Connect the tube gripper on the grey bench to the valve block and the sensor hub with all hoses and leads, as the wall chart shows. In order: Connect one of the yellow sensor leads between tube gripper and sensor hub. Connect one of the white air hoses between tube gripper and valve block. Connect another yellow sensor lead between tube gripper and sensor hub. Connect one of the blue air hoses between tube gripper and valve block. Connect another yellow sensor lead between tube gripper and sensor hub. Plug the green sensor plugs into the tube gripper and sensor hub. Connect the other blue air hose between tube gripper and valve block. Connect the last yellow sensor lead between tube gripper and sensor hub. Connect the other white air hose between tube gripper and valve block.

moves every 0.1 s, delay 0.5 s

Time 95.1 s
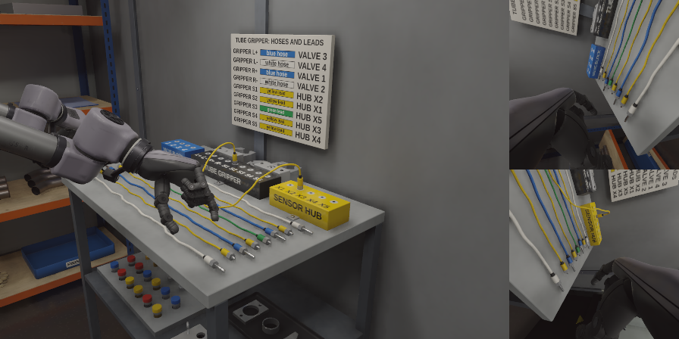C520 R474585412544571445580497560047t515504623i524588624m505543574r489540566l473538559e379513378 L364585542453571552428503431046t515495624i524412624m505457574r489460566l473463559e316514452

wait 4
R501518510 L509519499
R501536519 L517536499
R502535517 L516534501501500499500
R500527508 L508527500
R499521502 L502522499
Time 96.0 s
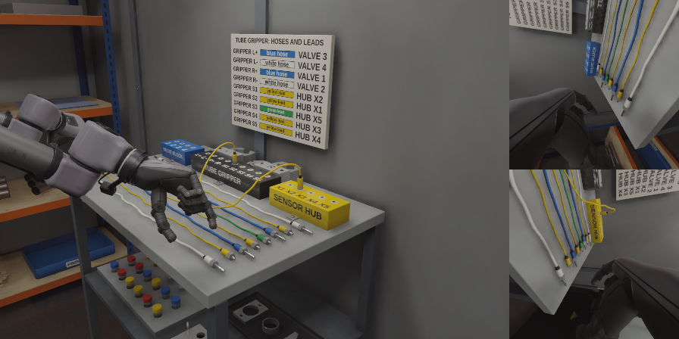C520 R473587411546567442580497560047t515504623i524588624m505543574r489540566l473538559e380514378 L362587541450567555428503431046t515495624i524412624m505457574r489460566l473463559e316514453

R500516501 L501516500
R499511499 L499511498
R496509497 L496509496
R495505496500501500500 L493504494
R494501496t500501498i500498498 L491501493t500499498i500502498
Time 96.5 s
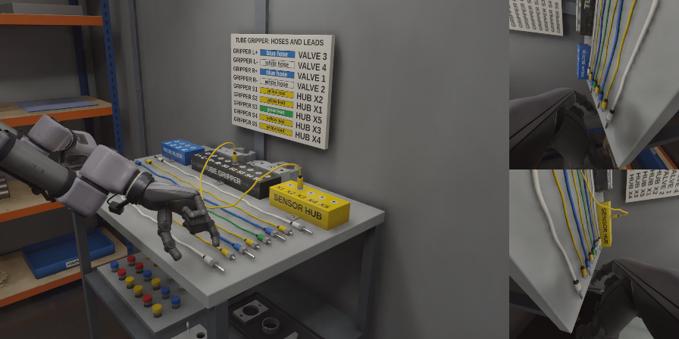C520 R473601417546566441580497560047t515504623i524588624m505543574r489540566l473538559e389518386 L368601541450566556428504431046t515495624i524412624m505457574r489460566l473463559e324518461

R495497496t500505493i500495493 L493497495t500496493i500506493
R498494497501500500500t500508489i499492489 L497495498500499500500t500493489i499508489
R502496500502501498500t500509488i499491489 L501496501502499498500t500491488i499509489
R504499502502502497500t500510492i499491493 L503499503503499497500t500490491i499509493
R505500503502502497500t500510496i499491497 L502500504503498497500t500490496i499509497
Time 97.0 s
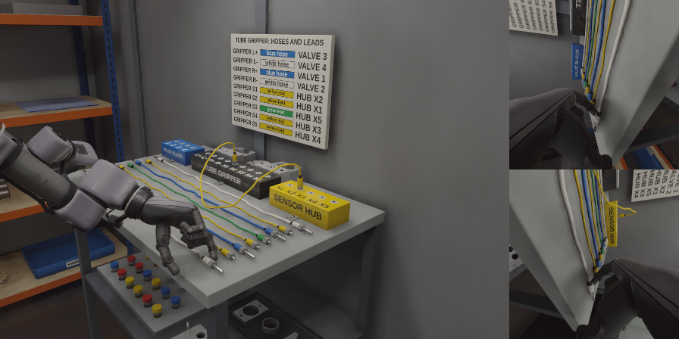C520 R472607417546566441580496559047t515504623i524588624m505543574r489540566l473538559e392519387 L367607540450566556428504431046t515495624i524412624m505457574r489460566l473463559e325519464

R505501503502502497500t500507499i500497499 L503500505503498497500t500492499i500503499
R505501502502501496500t501505498i500496498m500500499 L503501504502498498500t500497499i499506498
R504500502502501496500t500499500i500498500m500501500 L503501504502498498500t500501500i500501500
R505500502502502497500t500501500i500496500 L503501504503498497500t500499500i500503501
R505501502503502497500t500502501m500500501 L503500505503498497500t500497500
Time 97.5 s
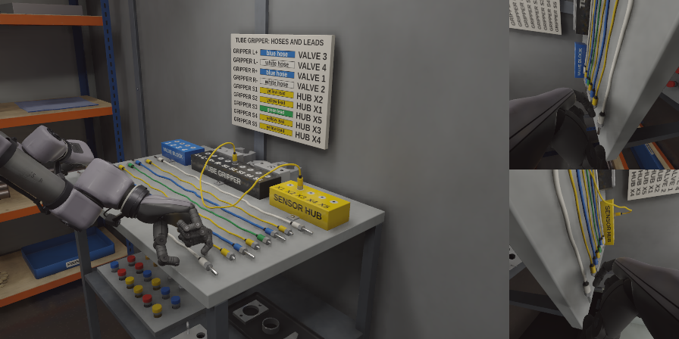C520 R472605416547567442581493558028t515516610i523575611m505543574r489540566l473538559e391518386 L365606539451566557429507430028t515484610i523425610m505457574r489460566l473463559e323518462

R505501502503502497500t500502499i500498499 L503500505503498497500i500503499
R504501502502502497500t500508497i499492497m500500497r500500498l500500498 L503501504503498497500t501492497i499509496m500500498r500499498l500499498
R504501502502502497500t500501500i500500501m500500499r500500501l500499500 L503501504503498497500t500499500i500501500m500500501r500500501l500500501
R504500502502502497500t500502500i500498500r500499500 L503500504502499498500t500498500i500502500m500499500r500500501l500500501
R503500501501501498500t500497502i500504502m500500502r500500501 L501500502501499499500t499503501i500495502m500500501
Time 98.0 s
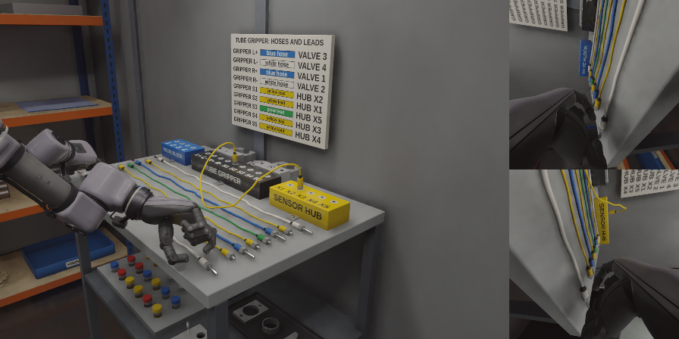C520 R475606417549566443582486555019t516523608i523569609m505544574r489540566l473538559e394519388 L367606541452566558432514428019t515478609i523431610m505457574r489460566l473463559e325519465

Rt500498501m500500501l500500501
hold
Ri500501500
R500501500500501500500 L501501500
R500502500500504500500 L501503499501495500500
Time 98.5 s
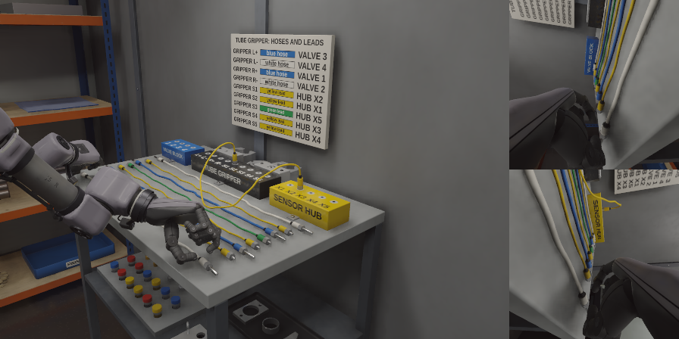C520 R477606418551566444583478551012t516527608i523565609m505544573r489540566l473537559e397520390 L369606544454565560435522427011t516472608i522436609m505457574r489460566l473462559e328520468

R499504501500506500500 L500504499501490500500
R500506501500506500500 L501506500500491500500
R499508500 L501508500500495500500
R499509500 L500509499500498500500
R500508500 L500508499
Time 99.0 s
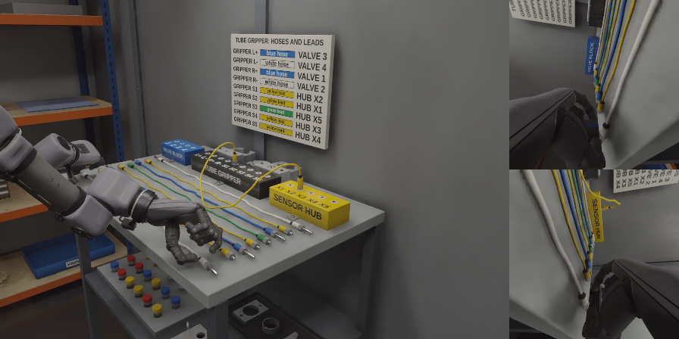C520 R477606418551565444584478550015t516526609i523567610m505544574r489540566l473537560e397520390 L369606544453565560437522426014t515474608i523433610m505457574r489460566l473462560e328520468

R500505501
L500501501t501500501
L499501500
Rt502502500i500498500 Lt502499501i500502500
Rt502505500i500495500 Lt502496500i500505500
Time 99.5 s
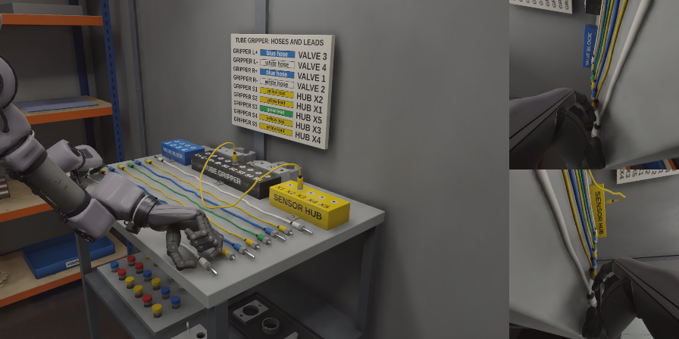C520 R477610418547565440587478544015t515526609i523567610m505544574r489540566l473537560e401521395 L369610543447565555445523420014t515474608i523433610m505457574r489460566l473462560e336521472

R500501499500501500500
Ri500495500 Li499505500
Ri499495500 Lt501498501i500505500
Rt501501501i499495500 Li500505500
Rt501502501i500495500 Lt501497501i500505500
Rt501503500i500495500 Lt501496500i499505500
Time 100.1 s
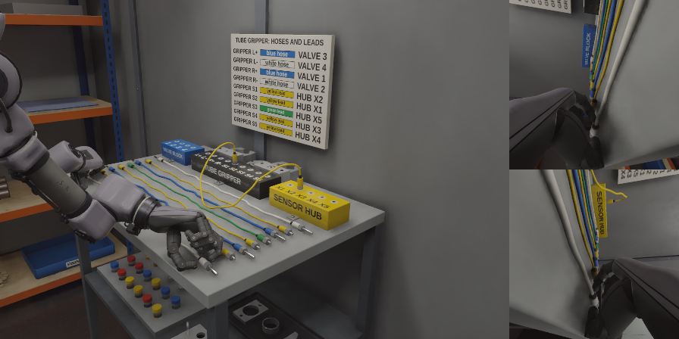C520 R477611418547565440587478544012t514528608i523565610m505544574r489540566l473537560e402521396 L369611543447565554445523419012t514473608i523435610m505457574r489460566l473462560e337521472

Rt501504500i500497500 Lt501496500i500501500
Rt501502498i500497498l500500499 Lt501498498i500503498
Rt501505497i499495496m500500497r500500497l500500498 Lt502495497i500505496m500500497r500500497l500500498
Rt501507496i499492495l500500497 Lt502493496i500508495
Rm500500497r500500497 Lt501496498i500505497m500500497r500500497l500500497
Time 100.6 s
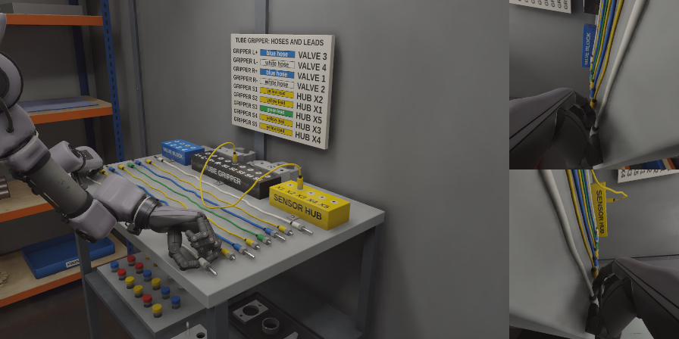C520 R477611418546565440587478543005t515531609i522558610m505544574r489540566l473537560e402521396 L369611543447565554445523419004t514469609i522443610m505457574r489460566l473462560e337521473

Rt501508498i499492496m500500497r500500497l500500498 Lt501498500i500503499m500500497r500500497
Rm500500497l500500498 Lm500500497l500500498
Rm500500497r500500497l500500498 Lm500500497r500500497l500500498
Rt502507497m500500497r500501497l500500498 Lm500500497r500499498l500500498
R499499500t502509496i499490494m500500497l500501498 L500499500t501497499i500504498r500499498l500499498
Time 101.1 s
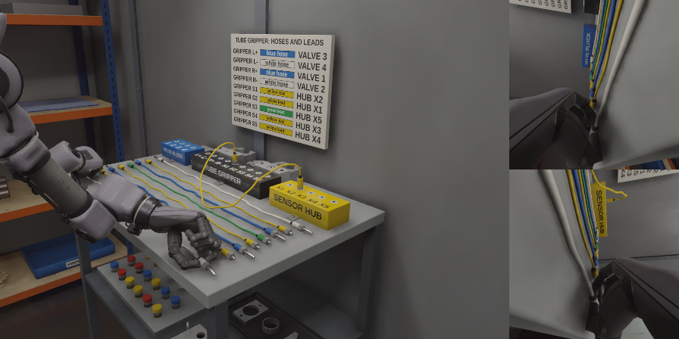C520 R477611418546565440587478543002t515533607i522556609m505544572r489540564l473537558e402521396 L369611543447565554445523420002t515467608i522444609m505457572r489460564l473462558e337521473

R498491500t503512495i499487493m500500497r500501498l500501498 L500491499t501496498i500505497m500499497r500499498l500499498
R498482500501499501500t502510496i499489494m500500497r500501498l500501498 L500482498499500499500t501495498r500499498l500499498
R497478501505497505500t502506498i499492496m500501498r500501498 L501477497495502496500t501494498i500507497m500499498r500499498
R498476504509496508500t502505498i500494496m500501498l500501499 L503476497490505493500m500499498l500499499
R499478506511495510500r500501499 L505479498488506491500t501493498r500499499l500499499
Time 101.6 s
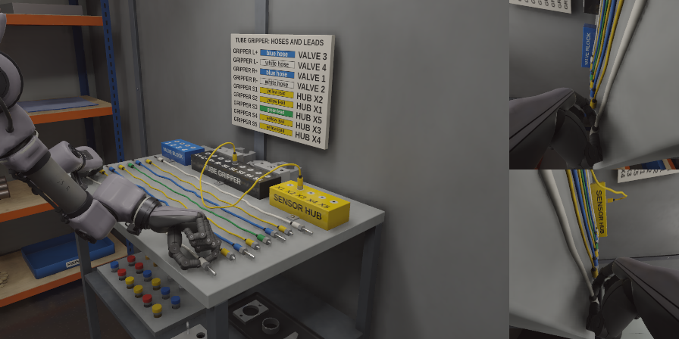C520 R477611418546565440587478543002t514534608i522556609m505544567r488541559l473537554e402521396 L369611543447565555445523420002t515468608i522444609m505457567r489460559l473462555e337521473

R500482507512494511500t502506497i500492495l500501499 L507482500487507490500t501492497i499508495
R501484506512493511500t502508497i499491495l500501499 L507484500487507489500t501490496i499509494l500499499
R500484506512493512500t502506497i500492495 L506484500487506489500t502489495i499511493
R500485506512494511500t502508497i500491494 L506485499487506490500t503488495i499512492
R501485507512494511500t502509497i499490494 L507484500487506490500t503487494i499513491
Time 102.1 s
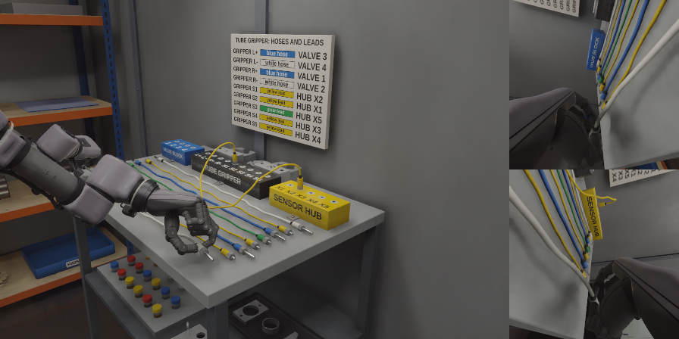C520 R476602419543573447587481545002t514533608i522556610m505545563r488542556l473539552e392519389 L370602542453572550444519420003t515468608i522445610m505455564r488458557l472461552e328519463

R501485506512494512500t502511496i499489493 L506485499487506490500
R500484507512494512500t502512495i499488492 L508485499487506490500
R499484509511494513500i499487491 L510484498486506491500
R499483512511494513500 L511483497485507491500
R499482514511494514500 L513482497484507491500
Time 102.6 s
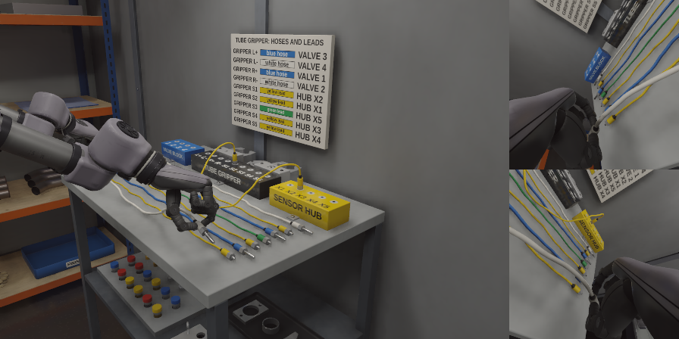C520 R475593424530591470585489552002t515533608i522556610m505545562r488543555l472540551e384516381 L374594541475591534437511423002t514467608i522445610m505455563r488457556l472460551e319516456

R497481514510493515500 L514481496484507492500
R497480516510493515500 L516480495484507493500
R497479517510494515500 L516479494483507493500
R497479518509494515500 L517479494483506493500
R496479518508493516500 L518479494483506494500
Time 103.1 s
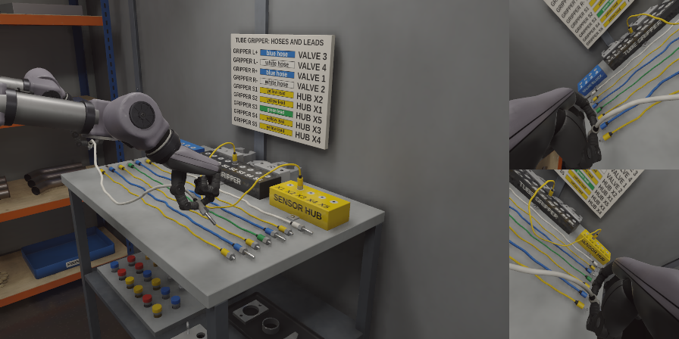C520 R475585429510599494580495560002t514534608i522556610m505545562r488543555l472540551e385515376 L380585540496599511429505429002t513466608i522445610m505455563r488457556l472459551e315515458

R497478519508493516500 L518478494483506494500
R497478519509494516500 L518478494483506494500t505488495
R497478519509494516500 L518479494483507494500
R498480517508494515500 L518481495484506495500
R499488511505497510500 L511488498490503497500
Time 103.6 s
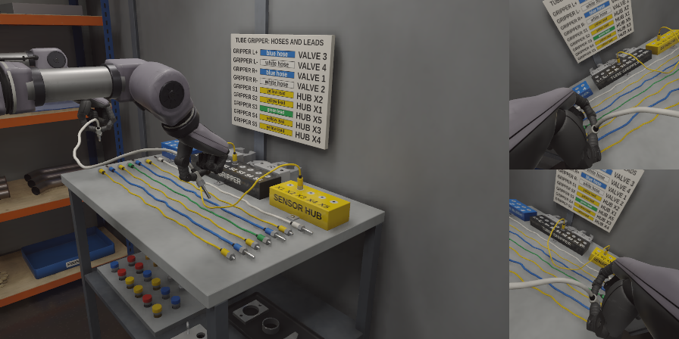C520 R472573439483598512572504570002t513534608i522556610m505545562r488543555l472540551e397516370 L389574535510598481421496439002t513466608i522445610m505455563r488457556l472459551e311517471

hold
Rt504510496i499489492 L498501500498500500500t504490496i499512492
R500501500500500501500t504506498i500492495 Lt504494498i500508495r500500499
Rt503504499i499493496 Lt503495499i499507496
hold
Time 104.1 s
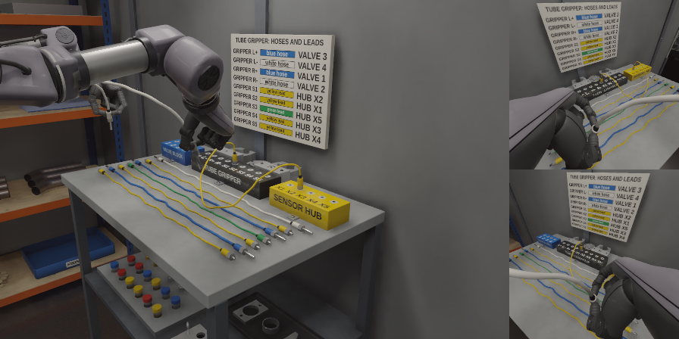C520 R468561450455586523559510580002t513534608i522556610m505545562r488543555l472540551e414516367 L399561530515586452413489453002t513466608i522445610m505455563r488457556l472459551e312517487

hold
hold
L501500500
R500501500 L501501500
hold
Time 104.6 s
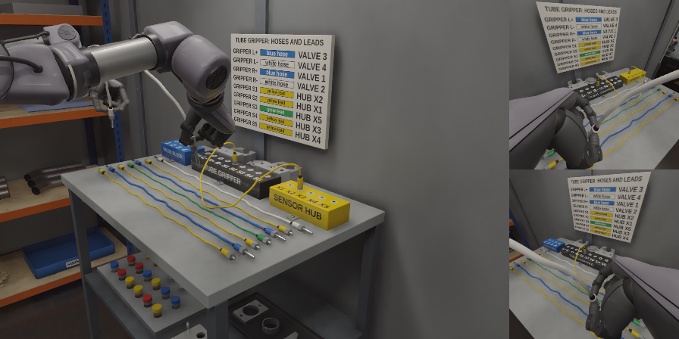C520 R468560451451584524558511580002t515533608i522556610m505545562r488543555l472540551e416516368 L400560530516584448412488454002t515467608i522445610m505455563r488457555l472459551e312517489

hold
hold
hold
hold
B503502500
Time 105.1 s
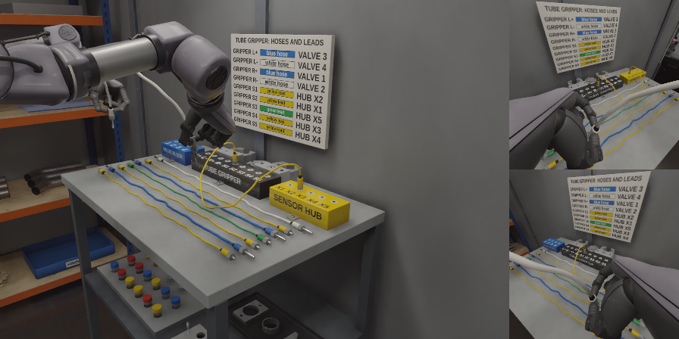C520 R468560451451584524558512580003t515533608i522555610m505545562r488543555l472540551e416516368 L400560530516584448412488454003t515467609i522445610m505455563r488457555l472459551e312517489

B508507500
R501500501 B516516500
L500499502 B525525501
B532532501
B538537500
B543541500
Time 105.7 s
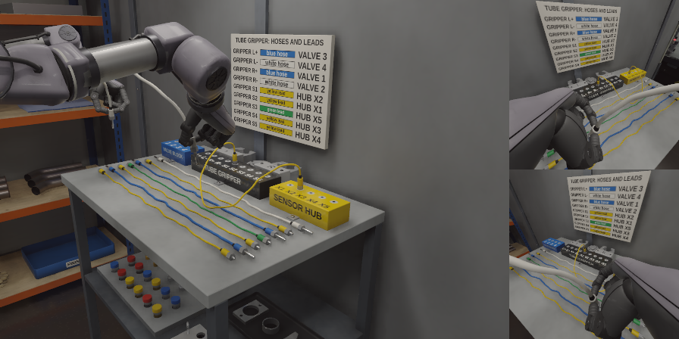C520 R468560451451584523558512580003t515533609i522555610m505545562r488543555l472540551e416516368 L400561530516584448412488454003t515467609i522445610m505455563r488457555l472459551e312517489

B545544501
B545545501
B544544501
B542541501
B537537501
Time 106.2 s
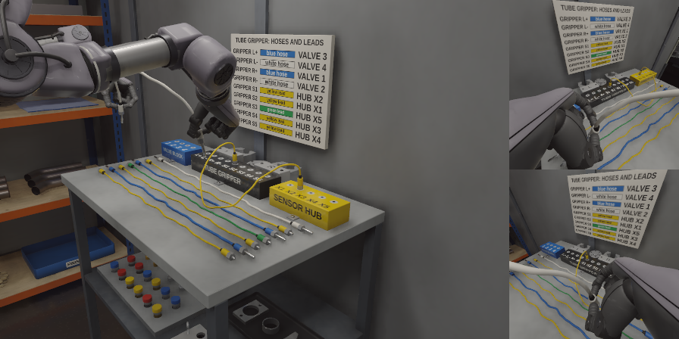C520 R470560472451584524558512580003t515533609i522555610m505545562r488543555l472540551e418516388 L402560551516584448412488454003t515467609i522445610m505455563r488457555l472459551e313517509

B532532500
B525525500
B517517500
B509508500
hold
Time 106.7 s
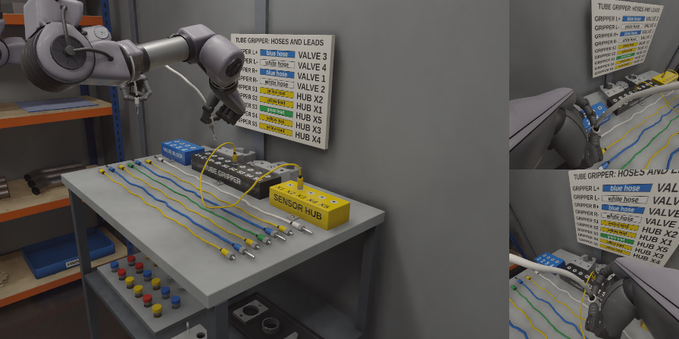C520 R472560507451584524558511581003t515533609i522555610m505545562r488543555l472540551e420516423 L404560586516584448412488453003t515467609i522445610m505455563r488457555l472459551e316517544

hold
hold
hold
hold
hold
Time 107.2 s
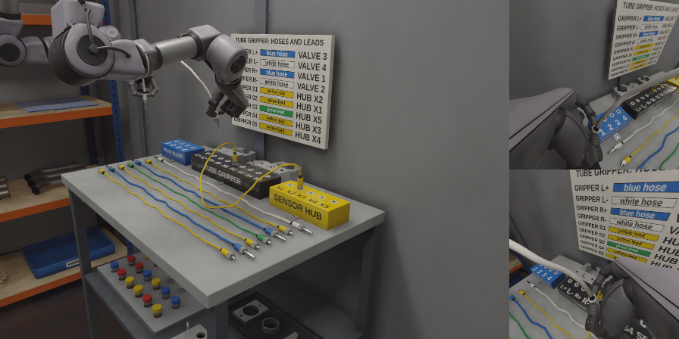C520 R473560525451584523558512581003t515533609i522555610m505545562r488543555l472540551e421516440 L405560603516584448412488454003t515467609i522445610m505455563r488457555l472459551e317517561

hold
hold
hold
hold
hold
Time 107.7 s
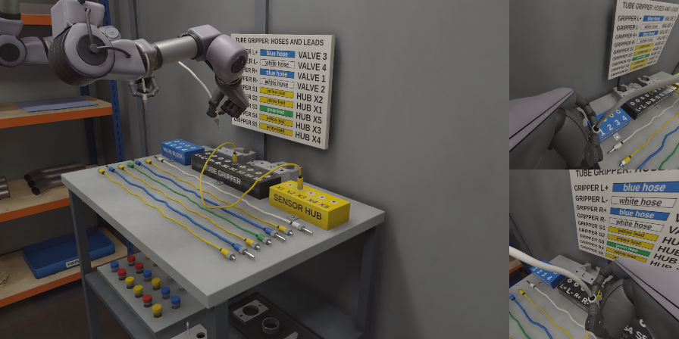C520 R473560524451584523558512581003t515532609i522555610m505545562r488543555l472540551e421516440 L405560603516584448412488453003t515467609i522445610m505455563r488457555l472459551e317517561

R499502517501497503500 L519501493496504499500
R497503534502493506500 L539503486493507499500
R499501543503492507500t501507497 L549502486492508498500i500508495
R497502540502492508500t501508496i499493495 L546502484491509498500t502492497i499509494r500500501
R495504540502492508500t502509496i499491495 L543503484491509498500t502491496i499510493
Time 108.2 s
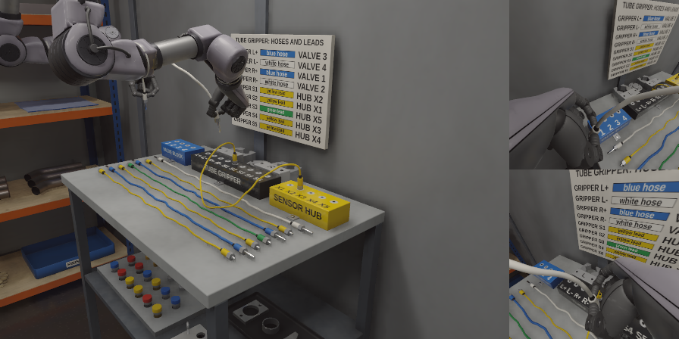C520 R473560524451584523558512581003t515532609i522555610m505545562r488543555l472540551e422516440 L405560603516584448412488453003t515467609i522445610m505455563r488457555l472459551e317517561

R496504541502492507500t502510496i499490494 L546504484492508498500t502489496i499511493
R496508539502492506500t503511495i499489493 L543508484492507499500t503488495i499512492
R495515536502493506500t503513495i499488492 L540515484493507499500t503487494i499513491
R494526528501496504500 L530526487496505499500
R493535519500498502500 L520535488498502499500
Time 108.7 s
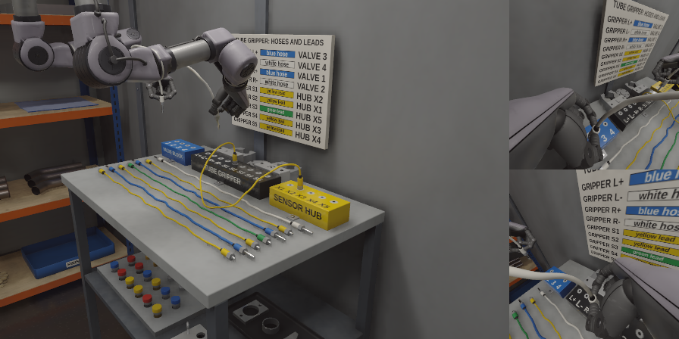C520 R471562540440577520547514587002t514533608i522555610m505545562r488543555l472540551e425520460 L423561596511577437407486466003t515468609i522445610m505455563r488457555l472459551e340521559

R494531509 L508532492
R498523503 L502523497
R500517501 L500517500
R500514500 L500515500
R500512500 L500513500500500500500
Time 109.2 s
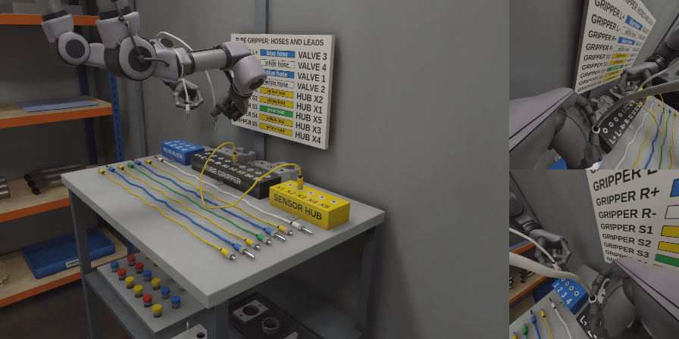C520 R468569560429569514533516593002t514533608i522555610m505545562r488543555l472540551e431519483 L445569587504567426403484481002t514467608i522445610m505455563r488457556l472459551e364518563

R500512499t503508497i499491494 L500512501t503492497i499510494r500500499
R500507499t503505499i499494496 Lt503493497i499509494
L499502500t503495498i500507495
Rt503505498
R500500500
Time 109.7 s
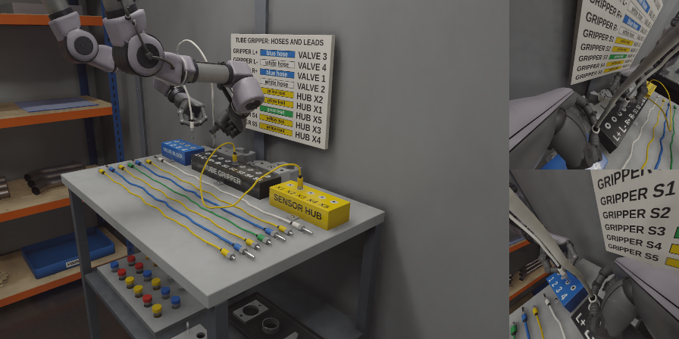C520 R467582563428568513532516593002t514534608i522556610m505545562r488543555l472540551e434517488 L448581584504566425403485482002t514467608i522445610m505455563r488457556l472459551e369516565

Li499507496
hold
L500500499
hold
L500499499
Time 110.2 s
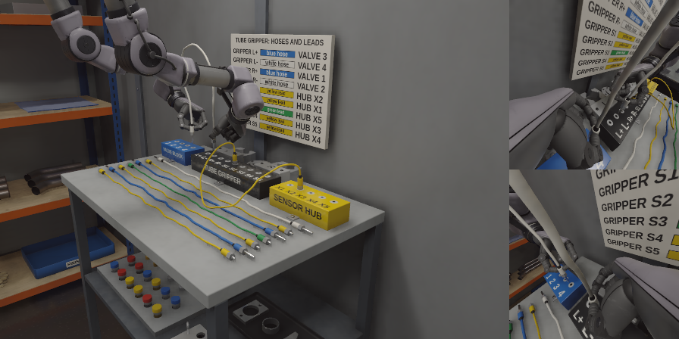C520 R467585562428568513533516593003t515533609i522556610m505545562r488543555l472540551e435517489 L447585585504566425403485482003t515468608i522445609m505455563r488457555l472459551e370516567

hold
hold
hold
hold
hold
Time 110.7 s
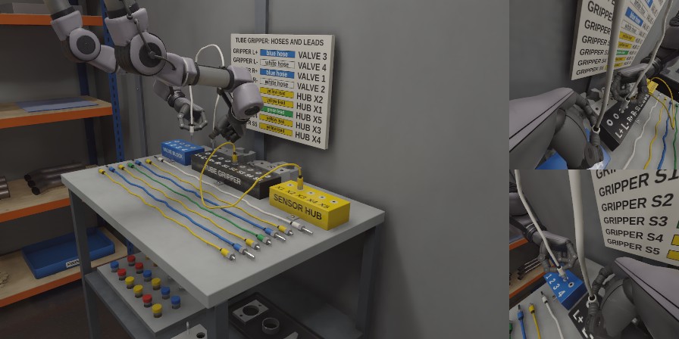C520 R467585562428568513533516593003t515533609i522555610m505545562r488543555l472540551e435517489 L447585584504566425403485482003t515468608i522445609m505455563r488457555l472459551e370516567

hold
R500502500501500498500 L501502500503500499500
R500503500502500495500 L501504501505500499500
R499504499502500494500 L500505500506500499500
R500504500502500495500 L500505500506500498500
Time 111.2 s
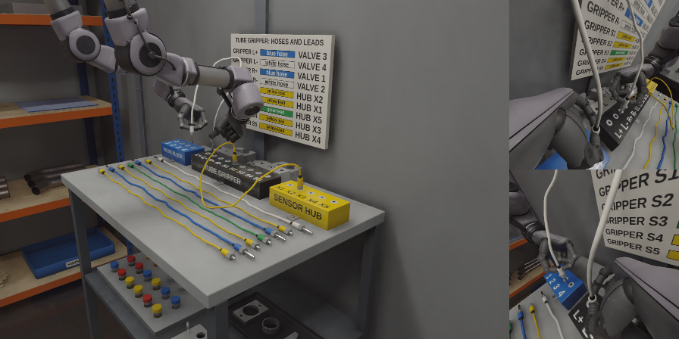C520 R467585562428568513533516593003t515532609i522555610m505545562r488543555l472540551e435517489 L447584584504566425403485482003t515468608i522445609m505455563r488457555l472459551e369516566

R500504500501500495500 L501505500505500498500t500494498
R500505500501500496500t500506497 L501505501
R500506501 L500505500501500500500
R500505500 L500505500
R501504500 L501505500
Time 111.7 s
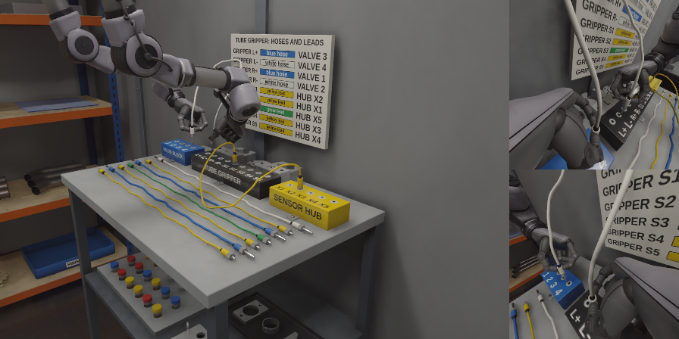C520 R467587562433573515534512593003t515532609i522555610m505545562r488543555l472540551e433518488 L448586585505571430403488481003t515468608i522445609m505455563r488457555l472459551e369516565

R499506499t501506498 L500505500
R499507499t502508498i500493496 L500505500
Rt502510497i500492495
R499500500t501511496i499490494 L500499500
hold
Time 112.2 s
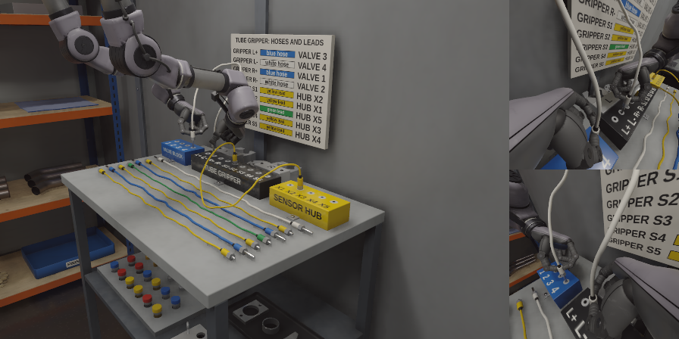C520 R467589563436575516534509594003t514532608i522555609m505545562r488543555l472540551e432518488 L448589585506574433402490481003t514468608i522445609m505455563r488457555l472459551e369516564

R498500500
Rt502511496
hold
hold
R499497500499500499500t502509497i499492495
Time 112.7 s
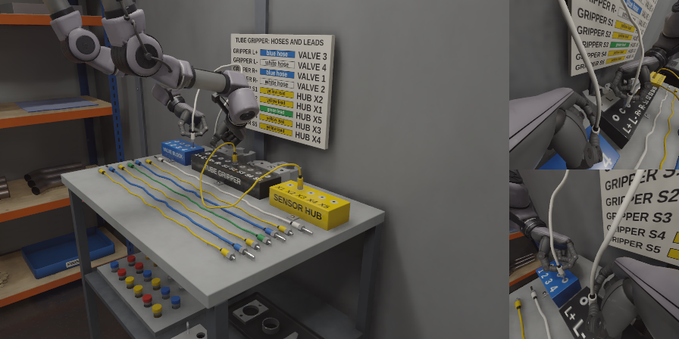C520 R467590563436575516534509594003t514532608i522555609m505545562r488543555l472540551e433518488 L448591585506574433402490480003t514468608i522445609m505455563r488457555l472459551e370516565

R499494500498500498500t502506498i500494497
R499495500498500496500
R500497500497500494500 L500500500
hold
hold
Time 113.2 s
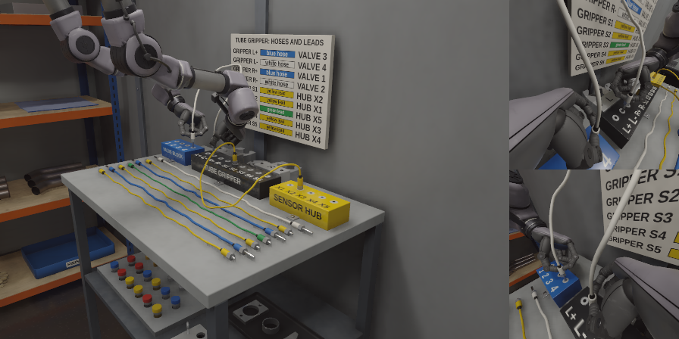C520 R467590562436576516534509594002t514533608i522555609m505545562r488543555l472540551e433518488 L448591585506574433402490480003t514468608i522445610m505455563r488457555l472459551e370516565

hold
hold
hold
R501500500500500499500
R501500500500500496500
